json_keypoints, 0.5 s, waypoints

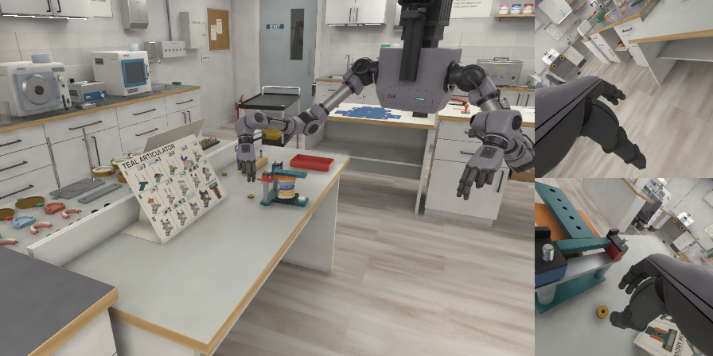R 601 -424 99, 1 1 -100, 70 71 2, 42, tips 15 18 124, 23 75 125, 5 75 125, -11 40 66, -27 37 59. L 470 360 214, 0 0 -100, -98 17 0, 96, tips 15 10 124, 26 -103 125, 5 -104 125, -11 -40 66, -27 -37 59. Base. Camera 1635 516 650, -72 -59 -37, -64 77 0
{"right": {"points": [599.5, -425.8, 219.2, 579.2, -445.8, 98.7, 622.6, -402.2, 99.8], "thumb": [15.1, 18.1, 124.3], "index": [23.0, 74.5, 125.0], "middle": [5.0, 74.7, 125.1], "ring": [-11.3, 40.0, 66.3], "little": [-27.0, 37.3, 59.2]}, "left": {"points": [469.1, 360.5, 334.0, 412.5, 370.5, 213.8, 526.7, 350.2, 214.3], "thumb": [14.8, 10.0, 123.7], "index": [25.7, -103.3, 124.8], "middle": [5.0, -104.0, 125.4], "ring": [-11.3, -40.0, 65.7], "little": [-27.0, -37.4, 59.4]}, "base": [0.0, 0.0, 0.000]}

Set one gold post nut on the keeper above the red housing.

{"right": {"points": [599.3, -425.6, 159.5, 579.8, -446.6, 39.1, 621.3, -402.1, 40.0], "thumb": [15.1, 18.7, 124.3], "index": [23.4, 75.0, 125.4], "middle": [5.0, 75.3, 125.1], "ring": [-11.4, 40.0, 65.8], "little": [-27.1, 37.1, 59.2]}, "left": {"points": [468.9, 360.1, 333.9, 412.6, 371.1, 213.6, 526.5, 349.0, 214.2], "thumb": [14.9, 10.2, 123.8], "index": [25.8, -103.3, 124.8], "middle": [5.0, -104.5, 125.4], "ring": [-11.4, -40.0, 65.8], "little": [-27.4, -37.8, 59.0]}, "base": [0.4, 0.0, 0.000]}
